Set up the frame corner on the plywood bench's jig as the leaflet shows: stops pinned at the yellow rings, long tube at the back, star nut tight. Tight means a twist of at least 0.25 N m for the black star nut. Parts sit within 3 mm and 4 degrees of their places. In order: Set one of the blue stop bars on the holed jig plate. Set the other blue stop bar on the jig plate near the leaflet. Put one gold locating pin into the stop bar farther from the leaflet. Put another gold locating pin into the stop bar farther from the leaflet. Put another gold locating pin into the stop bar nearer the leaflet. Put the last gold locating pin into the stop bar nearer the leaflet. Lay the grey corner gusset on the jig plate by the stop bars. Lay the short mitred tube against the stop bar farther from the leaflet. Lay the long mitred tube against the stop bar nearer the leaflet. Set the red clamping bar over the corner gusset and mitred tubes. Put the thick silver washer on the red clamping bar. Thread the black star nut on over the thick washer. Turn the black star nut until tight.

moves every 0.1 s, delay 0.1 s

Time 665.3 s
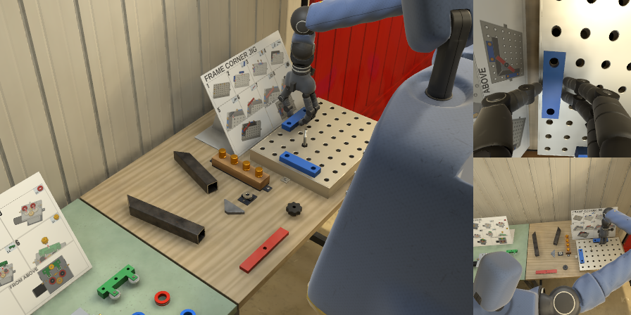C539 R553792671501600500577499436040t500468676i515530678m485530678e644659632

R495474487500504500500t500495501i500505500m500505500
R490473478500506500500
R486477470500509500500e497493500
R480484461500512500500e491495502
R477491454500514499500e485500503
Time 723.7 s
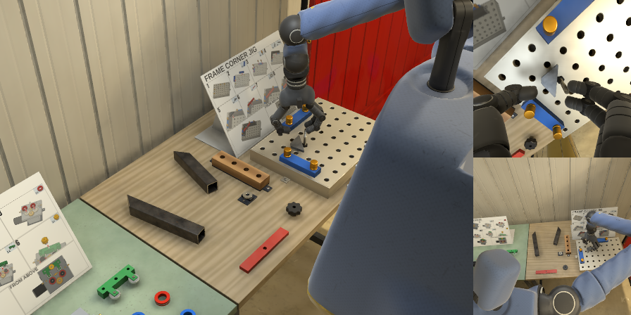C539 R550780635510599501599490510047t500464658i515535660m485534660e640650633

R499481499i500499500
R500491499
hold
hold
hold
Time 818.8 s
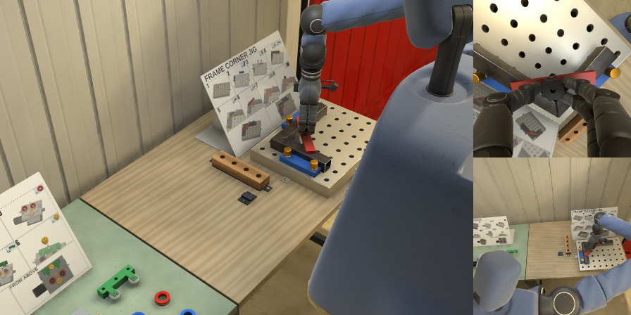C539 R557777636501600500470500405036t500470676i515529678m485528677e657656629

R500498498500548500500e501502499
R500498498500547500500
R500498498500547500500
R499498498500548500500e500503500
R499498498500548500500
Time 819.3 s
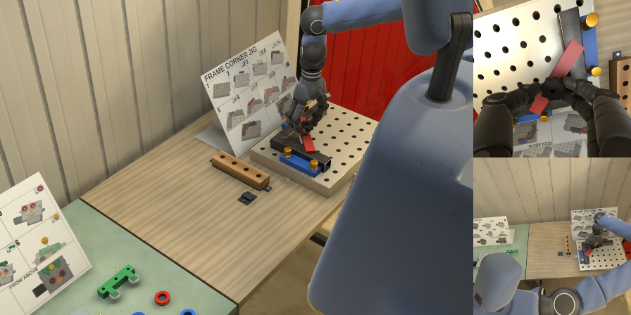C539 R557777636501600500407501463036t500470676i515529678m485528677e658658628

R499498498500548500500e500502500
R499498499500548500500
R499498499500547500500
R499498499500547500500e501502500
R499498499501548500500
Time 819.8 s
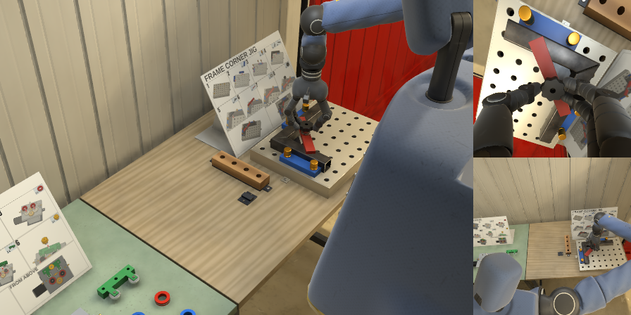C539 R557777635501600499409501541036t500469676i515529678m485528677e658659628

R499498499501546500500
R499498499500542500500e502501500
R499498500500531500500
R499498500500515500500
hold
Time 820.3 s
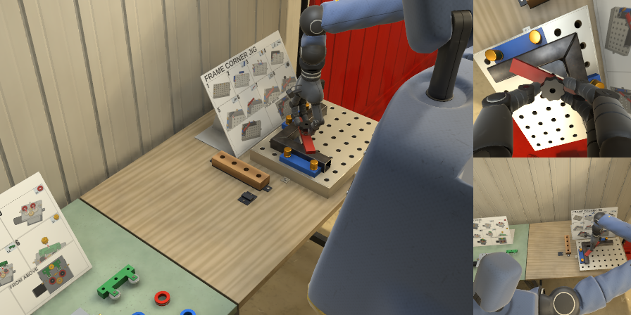C539 R557777635501600500458501591036t500469676i515529678m485527677e658659629

hold
R500498499500500500500
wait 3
R500498498500500500500
hold
hold
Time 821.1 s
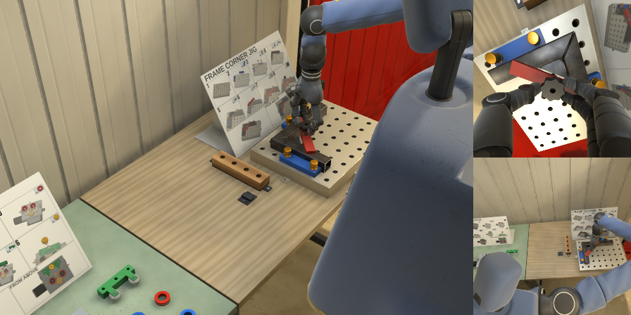C539 R557777635501600499460501591036t500469676i515529678m485527677e658659628

hold
R500498499t500514496m500493498
R500498499500498500500t500507498i500495499m500496499
R499498500500497500500t500499500i500501500m500501500
R499498500500497500500t500498500i500502500m500502500
R500498499500494500500t500498500i500503500m500503500
R500498499501482500500t500498500i500504500m500504500
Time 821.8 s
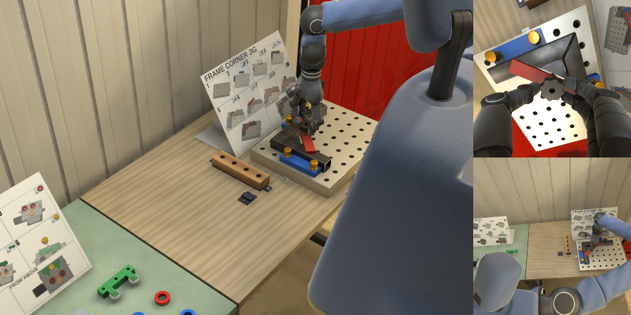C539 R557777636501600499456501590041t500466677i515530678m485529677e658659629

R500498499501468500500t500495500i500506500m500507500
R500498498500459500500t500494499i500505500m500507500e501497500
R501499498500455500500t500496500i500504500
R500498498500453500500t500499500
R500499498500453500500
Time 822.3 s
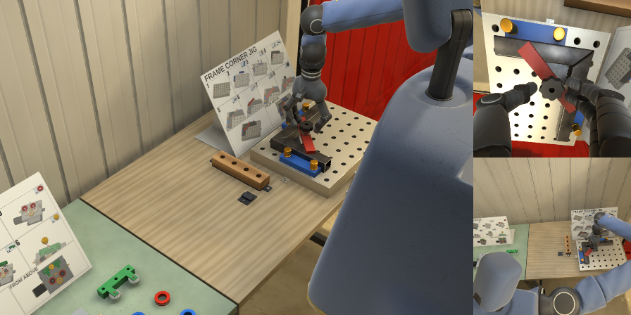C539 R557777636501600500410501543054t500460676i515537678m485537677e658659628

R500498499500453500500e500497500
R500498499501452500500m500500501
R500498498501452500500
R500499498500453500500
R500498499500453500500e500496500
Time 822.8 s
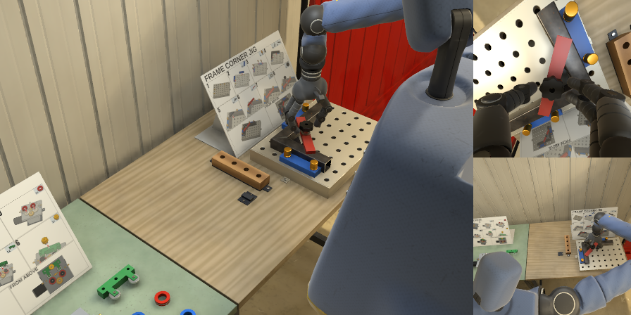C539 R557777636501600500410501457054t500461677i515537678m485537678e658658628

R500498499500453500500
R500498498501453500500
R500499498501453500500
R500498499500452500500e499497500
R501499499500452499500
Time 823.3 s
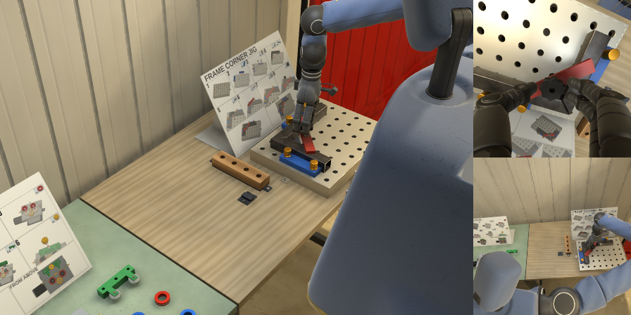C539 R556777636500600500476500403054t500461677i515537678m485537678e658656629

R500498499501453500500
R500498498501453500500
R500498498500453500500e500497500
R500499498500453500500
R500498499500453500500
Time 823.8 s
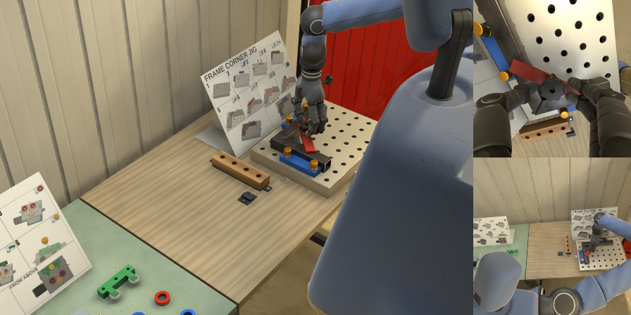C539 R557777636501600500553499415054t500461677i515537678m485537678e657655629

R500498498501452500500e499497500
R500498498501452500500
R500498498500453500500
R501499499500453500500
R500498499500453500500e499497500
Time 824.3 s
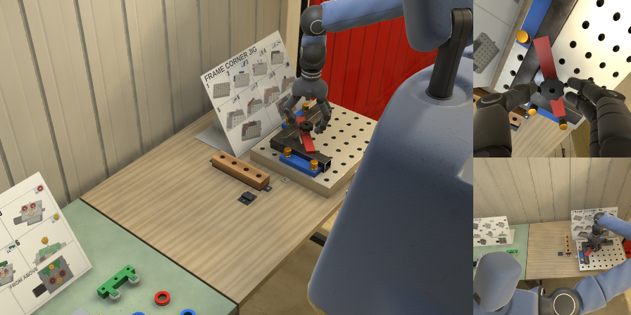C539 R557777636501600500600499497054t500461677i515537678m485537678e657654629

R500498498500453500500
R499498499500453500500
R501499498500452500500e499498500
R500499498501454500500
R500498498501458500500
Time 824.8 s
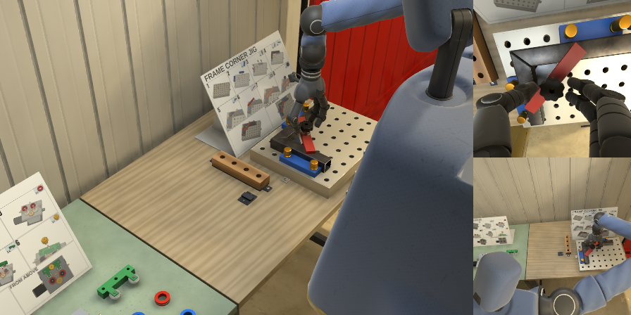C539 R557777636501600499565500576054t500461677i515537678m485537678e656652629

R500498499500470500500
R500498499500486500500
hold
hold
hold
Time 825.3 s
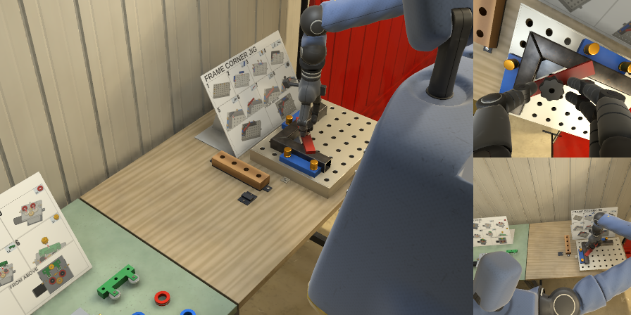C539 R557777636501600500535500594054t500461677i515537678m485537678e656652629

Rt500508500i500492500m500491500
Rt500512500i500488500m500487500
Rt500512500i500488500m500487500
Rt500501499i500501499m500500499
Rt500506497i500498498m500498498
Rt500514495i500492497m500492496
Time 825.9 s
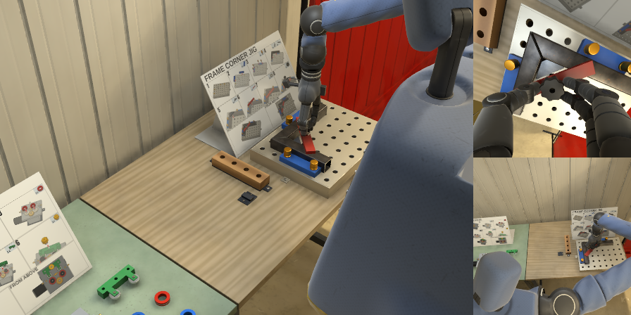C539 R557777636501600500535500594039t500467677i515529678m485528679e656652629

Rt500518494i500488497m500488496
hold
R500497499500510500500t500520494i500487497m500487497
R500497499500529500500e500500500
R500497499500543500500
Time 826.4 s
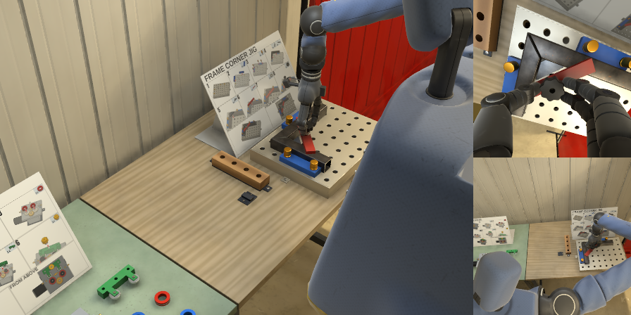C539 R557777635501600500552500585036t500469676i515528677m485526677e656652629

R500497499500548500500
R500498499500549500500e503504499
R500498499500549500500
R500497499500549500500
R501498500500549500500e503502500
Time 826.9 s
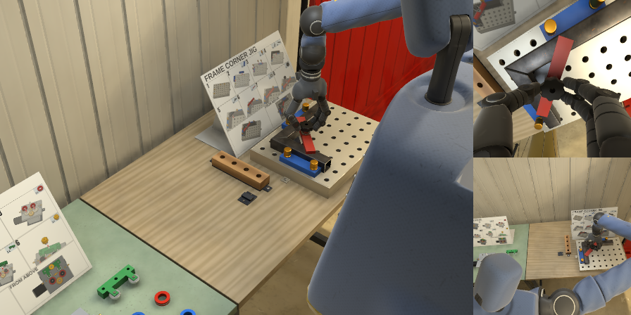C539 R556777635501600499599499513036t500469676i515528677m485527678e656654629

R501497499500548500500
R501497499501548500500
R501497499501548500500e502503500
R501497499500548501500
R501498499500548501500
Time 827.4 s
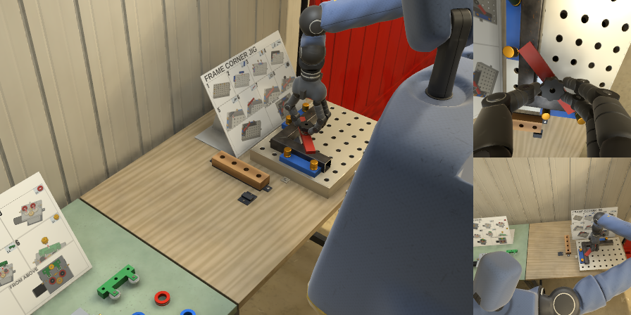C539 R556777636501600500572499431036t500469676i515528677m485527678e657655629

R501497499500548500500e502504499
R501497499500548500500
R501497498501547500500e502502499
R501497498501543500500
R501497498500535500500
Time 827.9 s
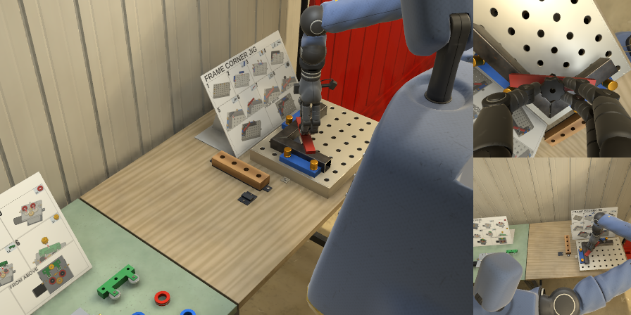C539 R556777636501600500494500400036t500469676i515528678m485527678e657656629

R500497498500529500500
R500497498500526500500
R500497498500525500500e500499500
R500497498501525500500
R500497498501525500500
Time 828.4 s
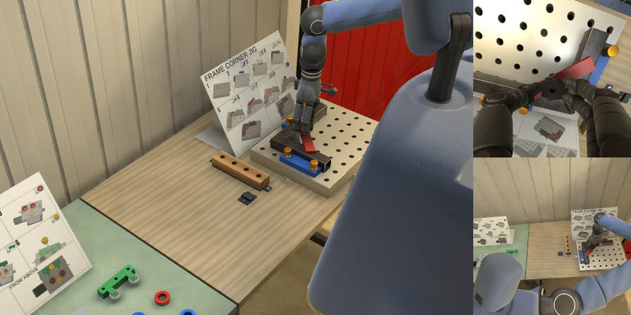C539 R557777636501600499450500413036t500469676i515528678m485527678e658657628

R500497498500526500500
R500497498500526500500
R500497498500525500500
R500497498500525500500
R500497498500526500500e499498500
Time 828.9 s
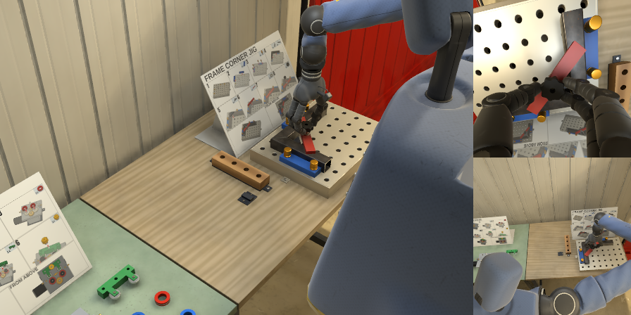C539 R557777636501600499413500450036t500469676i515528678m485527678e658658628

R500497498500526500500
R499497498501525500500
R499497498501525500500
R499497498500526500500
R499497499500526500500
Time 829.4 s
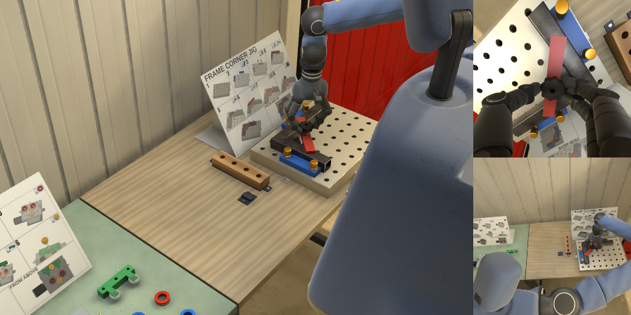C539 R557777636501600500400501490036t500469676i515528678m485527678e658658628

R499497499500526500500
R499497498500523500500
R499497498500516500500
R500498499500499500500
hold
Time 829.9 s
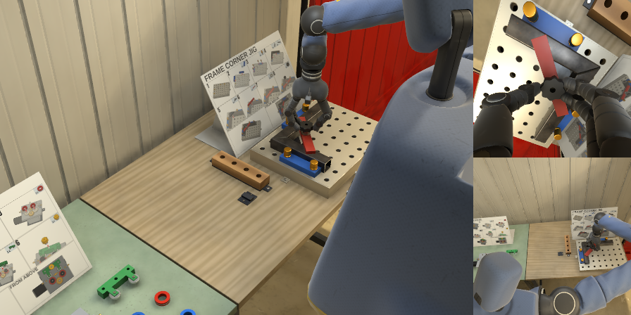C539 R557777636501600500403501526036t500469676i515528678m485526678e658659628

R500498498t500518494i500486495
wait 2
Rt500517495i500487496m500489496
R500497498t500508498i500494499m500495499
R500496498t500499500i500501500m500501500
Rt500498500i500502500m500502500
R500496498t500497500i500503500m500503500
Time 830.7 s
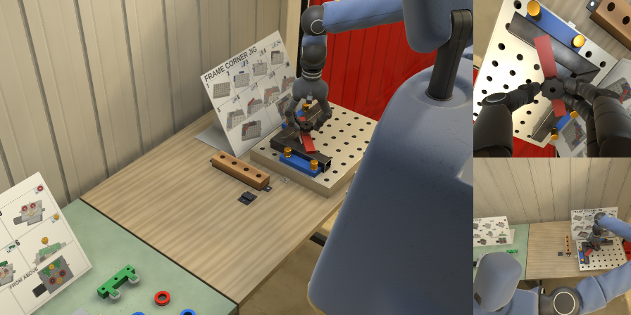C539 R557777636501600500402501521039t500467677i515530678m485528678e659659628

R500495498t500497500i500503500m500504500
R500493498t500491500i500509500m500512500
R500488499t500487500i500513500m500516500
R501479499t500490500i500512500
R501471498e504487498
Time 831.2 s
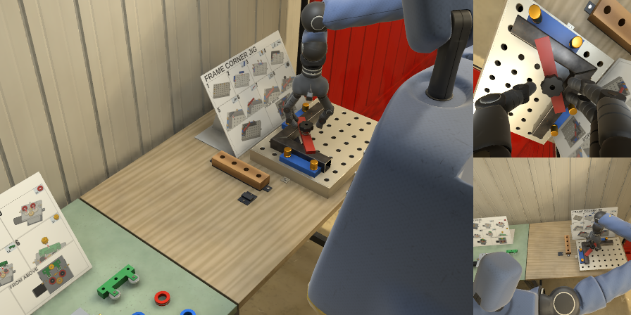C539 R557773636501600500402501521062t500456677i515540678m485541678e659659628

R500465498e503482498
R500462498t500499500e502484498
R500463498e501483498
R500466499e501477497
R500474499e499481498
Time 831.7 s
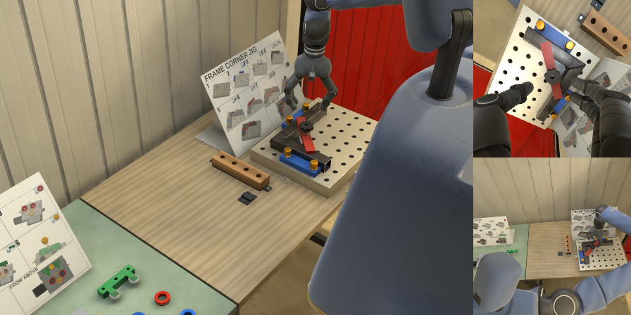C539 R557754636500600500402500521069t500453677i515545678m485545678e661648627

R501482499e500486498
R500490498
hold
hold
hold
